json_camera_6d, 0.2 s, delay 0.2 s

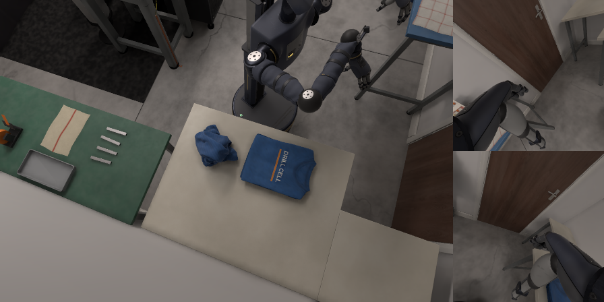R 601 -345 1203, 8 26 96, 73 64 -23, 96, tips 15 -12 123, 21 106 124, 4 106 125, -13 107 122, -28 104 102. L 780 -648 1232, 8 26 96, -73 -64 23, 96, tips 15 12 123, 21 -106 124, 4 -106 125, -13 -107 122, -28 -104 102. Base. Camera 2196, -8 -26 -96
{"right": {"position": [0.601, -0.345, 1.203], "rotation": [0.681, -0.718, 0.142, 0.728, 0.645, -0.233], "gripper": 0.096, "thumb": [0.015, -0.012, 0.123], "index": [0.021, 0.106, 0.124], "middle": [0.004, 0.106, 0.125], "ring": [-0.013, 0.107, 0.122], "little": [-0.028, 0.104, 0.102]}, "left": {"position": [0.780, -0.648, 1.232], "rotation": [-0.680, 0.719, -0.142, -0.729, -0.644, 0.234], "gripper": 0.096, "thumb": [0.015, 0.012, 0.123], "index": [0.021, -0.106, 0.124], "middle": [0.004, -0.106, 0.125], "ring": [-0.013, -0.107, 0.122], "little": [-0.028, -0.104, 0.102]}, "base": [0.000, 0.000, 0.000]}

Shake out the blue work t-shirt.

{"right": {"position": [0.602, -0.342, 1.203], "rotation": [0.681, -0.719, 0.141, 0.729, 0.645, -0.230], "gripper": 0.096, "thumb": [0.015, -0.012, 0.123], "index": [0.021, 0.106, 0.124], "middle": [0.004, 0.106, 0.125], "ring": [-0.013, 0.107, 0.122], "little": [-0.028, 0.104, 0.102]}, "left": {"position": [0.782, -0.645, 1.232], "rotation": [-0.680, 0.719, -0.141, -0.729, -0.644, 0.231], "gripper": 0.096, "thumb": [0.015, 0.012, 0.123], "index": [0.021, -0.106, 0.124], "middle": [0.004, -0.106, 0.125], "ring": [-0.013, -0.107, 0.122], "little": [-0.028, -0.104, 0.102]}, "base": [0.008, 0.000, -0.141]}
